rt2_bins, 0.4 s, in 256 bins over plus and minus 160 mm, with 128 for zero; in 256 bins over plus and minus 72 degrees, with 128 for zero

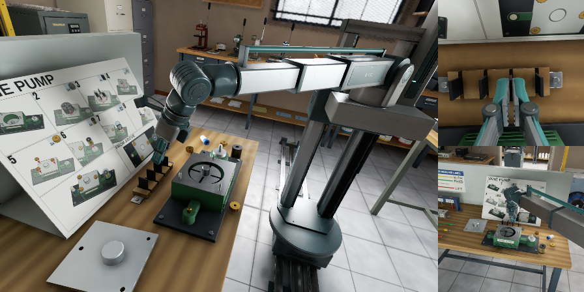R 644 -638 68, 0 -35 -94, -100 1 0, 3. Base. Camera 1087 -390 411, -85 -17 -51, -26 96 12

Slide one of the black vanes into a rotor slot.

0 125 159 165 136 130 173 255 128 128 128
